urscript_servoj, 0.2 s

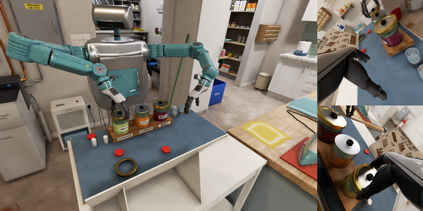R joints 123 46 -126 137 51 -52 81, 405 -129 1042, 2 1 -100, 90 44 2, 82, tips 13 -3 125, 21 94 126, 4 94 125. L joints 106 56 -113 88 129 -53 -59, 501 261 1025, 0 -1 -100, -27 96 -1, 96, tips 15 13 123, 21 -106 124, 4 -107 125. Torso joints 356. Base. Camera 1086 -331 1480, -74 46 -49, 51 86 4
servoj([2.1499, 0.7958, -2.2012, 2.3859, 0.8861, -0.9075, 1.4152]) # right
rq_move(38) # right
set_thumb([0.013, -0.003, 0.125]) # right
set_index([0.021, 0.094, 0.126]) # right
set_middle([0.004, 0.094, 0.125]) # right
servoj([1.8578, 0.9837, -1.9795, 1.5405, 2.2592, -0.9218, -1.0363]) # left
rq_move(0) # left
set_thumb([0.015, 0.013, 0.123]) # left
set_index([0.021, -0.106, 0.124]) # left
set_middle([0.004, -0.107, 0.125]) # left
set_torso([0.356])
set_base([0.000, 0.000, 0.0000])

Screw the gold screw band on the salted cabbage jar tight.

servoj([2.1288, 0.7874, -2.2075, 2.3764, 0.8715, -0.9056, 1.4220]) # right
rq_move(78) # right
set_thumb([0.016, 0.040, 0.123]) # right
set_index([0.020, 0.065, 0.125]) # right
set_middle([0.005, 0.080, 0.124]) # right
servoj([1.8569, 0.9805, -1.9781, 1.5343, 2.2619, -0.9248, -1.0386]) # left
set_middle([0.005, -0.107, 0.125]) # left
set_base([0.000, 0.000, 0.0002])
